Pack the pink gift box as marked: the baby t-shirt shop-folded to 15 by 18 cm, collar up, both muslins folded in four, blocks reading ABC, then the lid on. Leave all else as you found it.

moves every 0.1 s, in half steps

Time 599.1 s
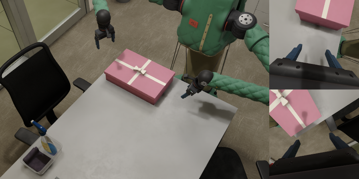C552 R454826597500600500419500442100e440785722 L578855525465591524554498584080e718809480

hold
R504496500
hold
hold
hold
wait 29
done
